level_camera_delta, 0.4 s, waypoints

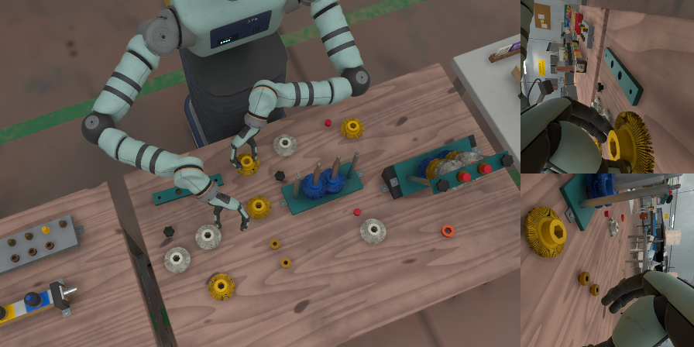R -100 1425 448, 3 81 -58, 100 -6 -4, 51, tips 13 8 105, 18 71 105, 3 72 105. L -57 1447 652, 23 81 -55, 88 6 47, 32, tips 14 -20 105, 18 -63 105, 4 -67 106. Base. Camera 1525, -1 92 39, 100 1 0

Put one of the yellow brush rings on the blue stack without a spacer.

R474523373500524499499t500499500i500500500m500500500 L600389506500496499485t502486497i499515496m500500500 B500500500
